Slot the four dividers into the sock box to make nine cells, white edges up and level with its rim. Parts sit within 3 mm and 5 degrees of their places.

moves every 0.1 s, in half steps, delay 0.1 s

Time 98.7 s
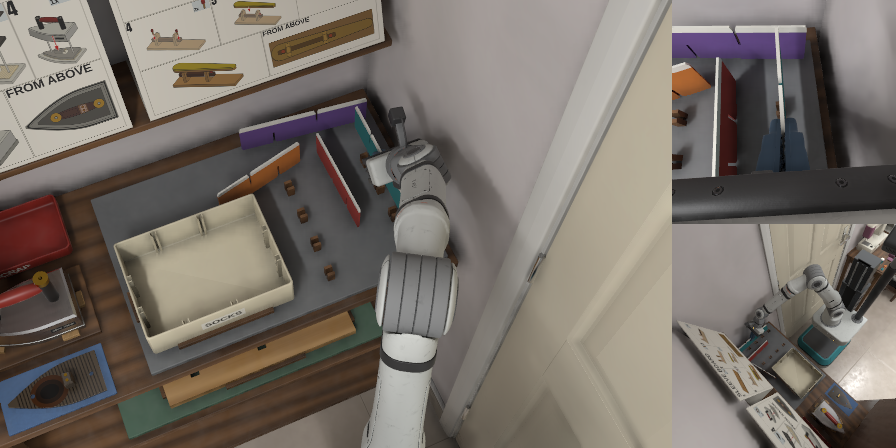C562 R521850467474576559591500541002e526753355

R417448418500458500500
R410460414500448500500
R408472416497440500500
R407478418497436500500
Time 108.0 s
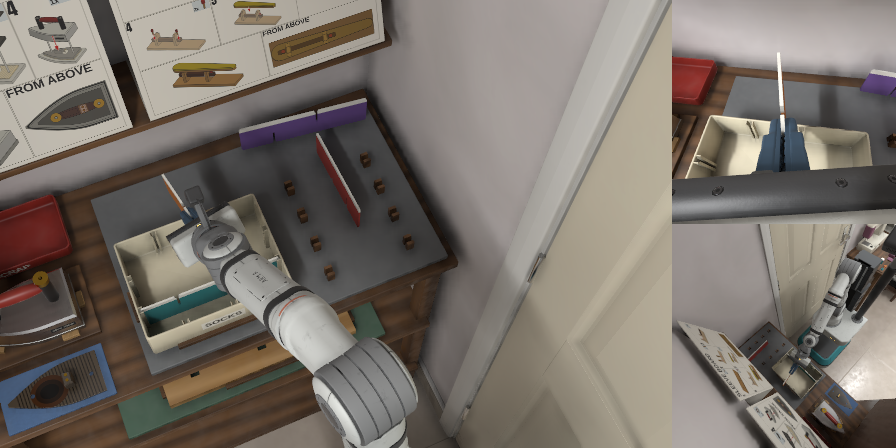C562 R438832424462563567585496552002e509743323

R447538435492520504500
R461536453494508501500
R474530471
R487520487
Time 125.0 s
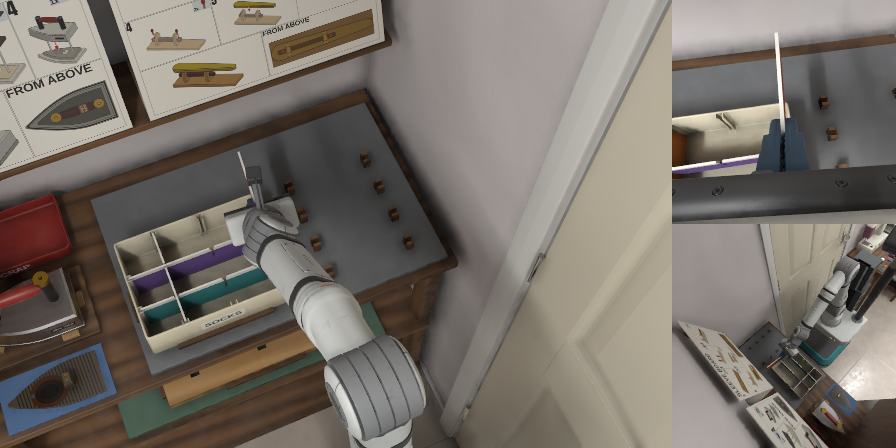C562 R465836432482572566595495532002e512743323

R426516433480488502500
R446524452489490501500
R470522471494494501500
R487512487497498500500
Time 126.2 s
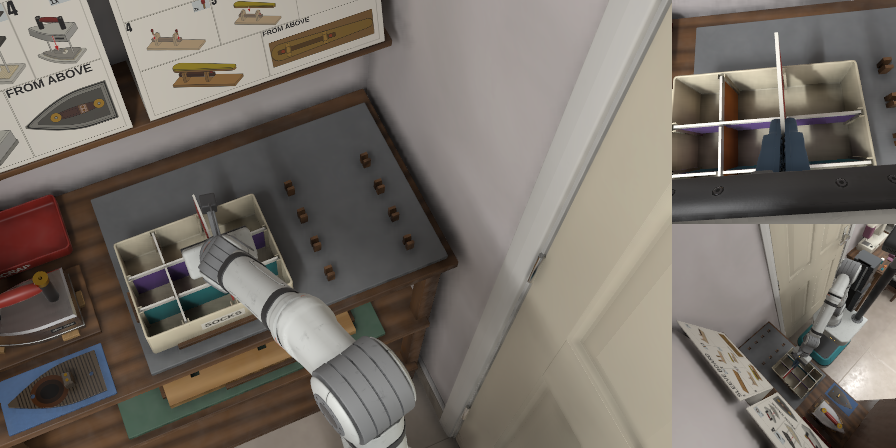C562 R449843418477581554592500539002e509744324

R500532500
R500538500
R500544500
R500546500
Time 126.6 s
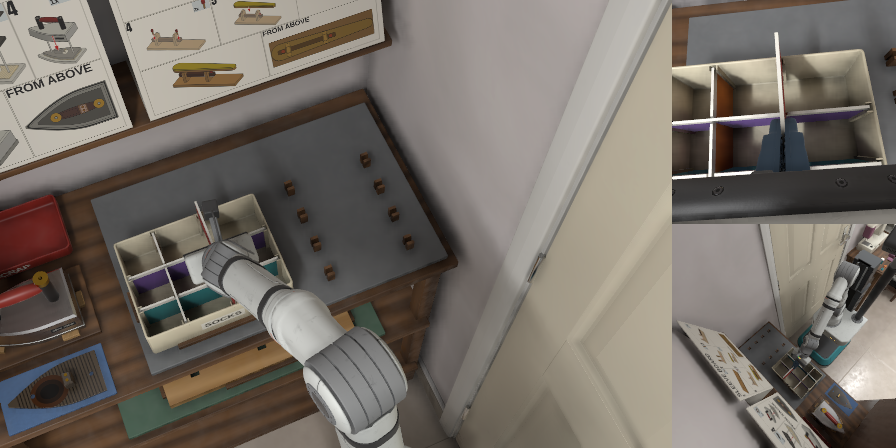C562 R449850418477581553592500539002e506744327

R500546500
R500540500
R500534500
R500524500
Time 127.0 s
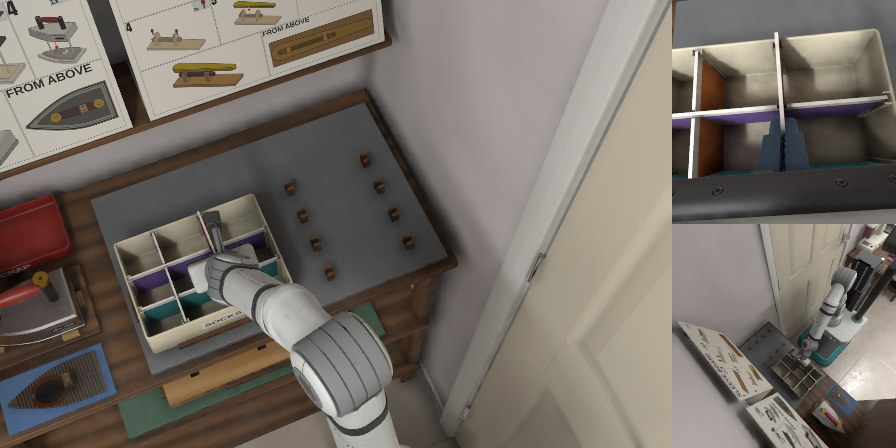C562 R449859418477581553592500539002e502746332

R500516500500500500512
hold
hold
R500502500
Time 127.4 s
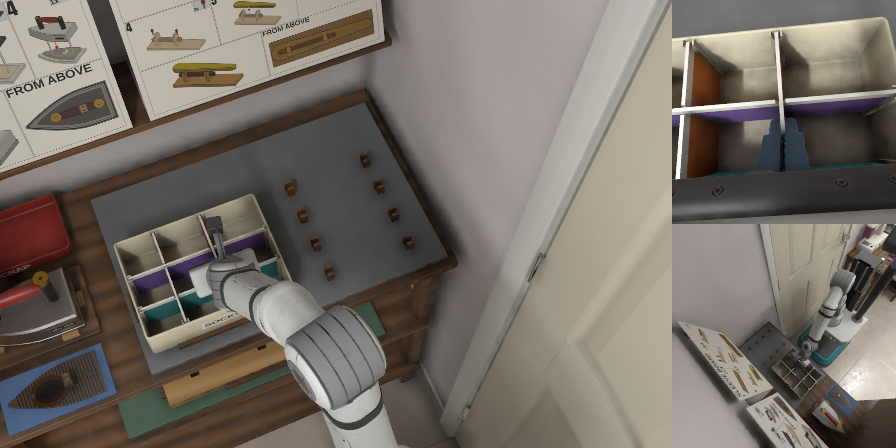C562 R449862418477581553592501539006e501747334

hold
hold
hold
hold
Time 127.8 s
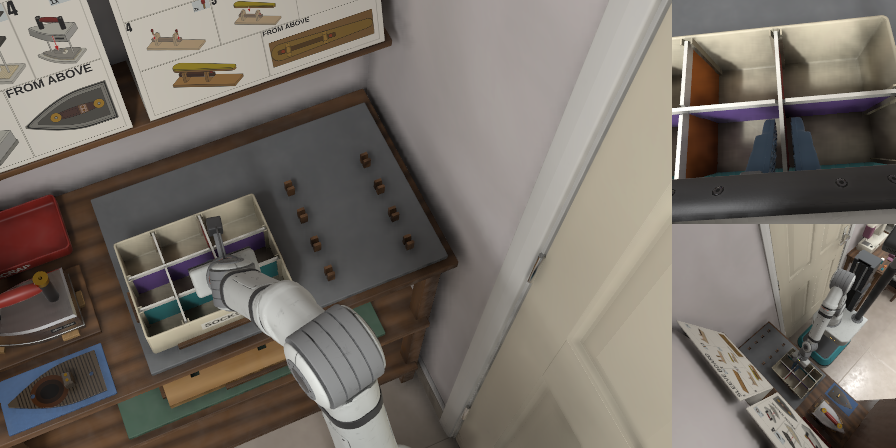C562 R449862418477581553592500539014e501747334

hold
R501486498
R501468498
R505440491
R511422480500500500540
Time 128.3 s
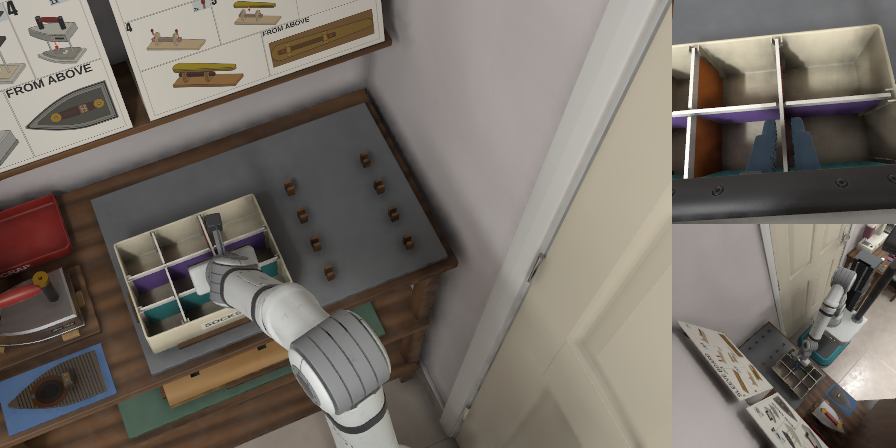C562 R449858417477581553592500539014e502746332

R521408458500500500540
R529410441500500500540
R529426439500500500540
R526446449500500500540
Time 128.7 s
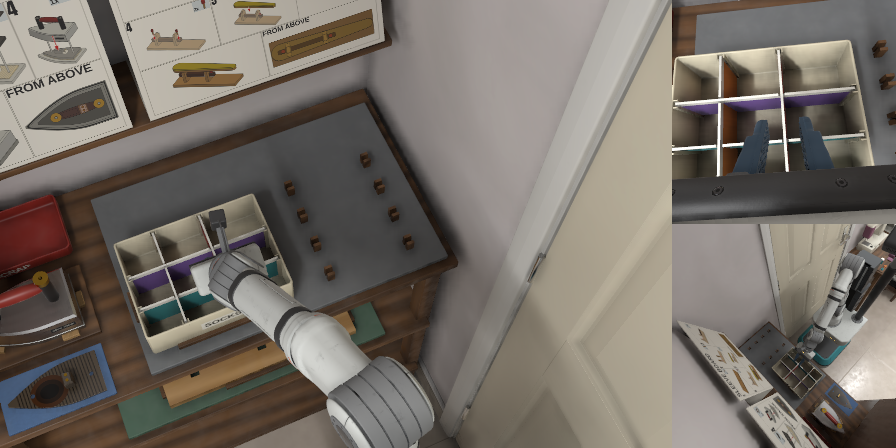C562 R454840408477581554592501539034e513742317

R517472470498500499540
R507490488498500499540
R500500500500500500540
R499502502500500500540
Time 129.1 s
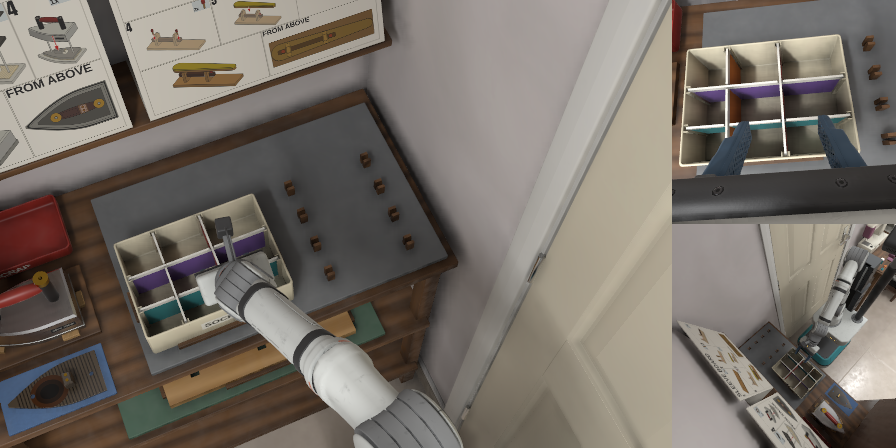C562 R456835403477581553592500539070e521742307

R500500500500500500536
hold
hold
hold
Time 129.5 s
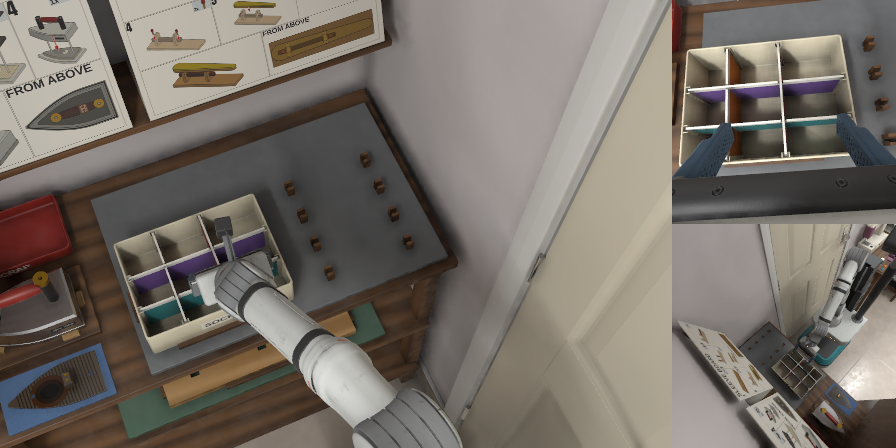C562 R456835403477581553592500539106e521742307

hold
hold
hold
hold
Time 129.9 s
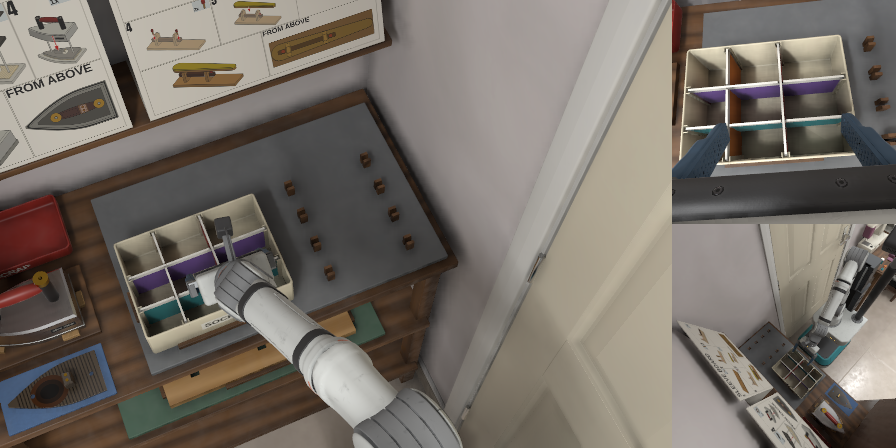C562 R456835403477581554592500539110e521742307

hold
hold
hold
hold
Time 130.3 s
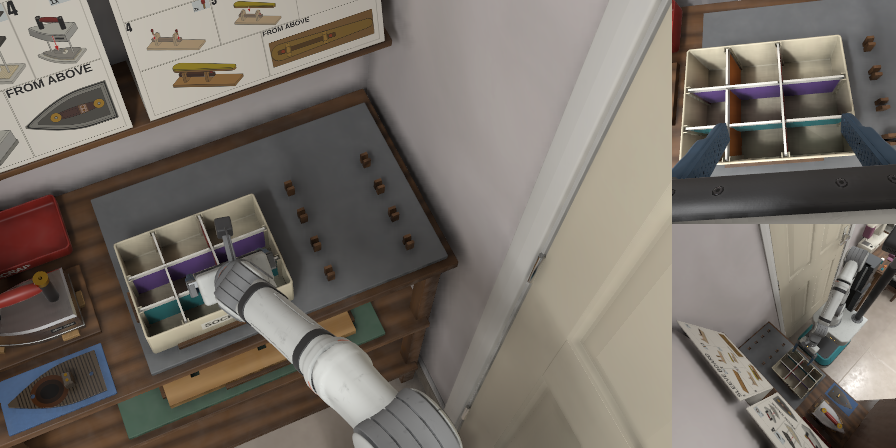C562 R456835403477581554592500539110e521742307

done
